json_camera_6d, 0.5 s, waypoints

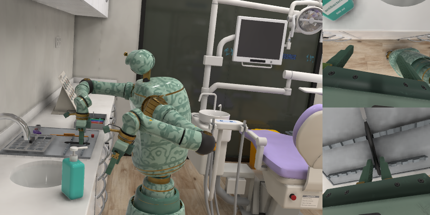R -414 175 1845, -8 98 20, -8 -21 98, 19. L -192 232 1416, -42 88 22, 13 -18 97, 110. Base. Camera 600, 9 -98 -19
{"right": {"position": [-0.414, 0.175, 1.845], "rotation": [-0.994, -0.064, -0.093, -0.078, -0.206, 0.975], "gripper": 0.019}, "left": {"position": [-0.192, 0.232, 1.416], "rotation": [-0.900, -0.435, 0.039, 0.131, -0.182, 0.975], "gripper": 0.110}, "base": [0.000, 0.000, 0.000]}

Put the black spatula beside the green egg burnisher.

{"right": {"position": [-0.414, 0.173, 1.845], "rotation": [-0.994, -0.064, -0.093, -0.078, -0.206, 0.976], "gripper": 0.000}, "left": {"position": [-0.192, 0.231, 1.416], "rotation": [-0.900, -0.435, 0.039, 0.131, -0.182, 0.975], "gripper": 0.110}, "base": [0.000, 0.000, 0.000]}
